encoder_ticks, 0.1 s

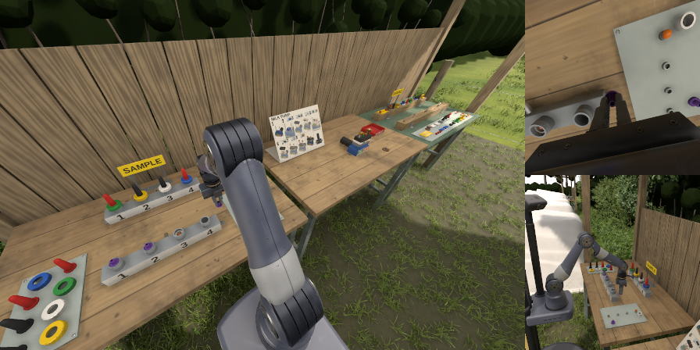R joints 0 41 82 0 57 1, 543 -2 961, 0 -1 -100, -2 -100 1, 14. Torso joints 546. Base. Camera 11 108 1579, 62 -41 -67, -55 -84 0
2050,2519,2980,2044,2694,2058,14,546,0,0,2048

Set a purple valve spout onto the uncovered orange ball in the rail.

1979,2506,2992,2048,2696,2126,8,546,0,0,2048
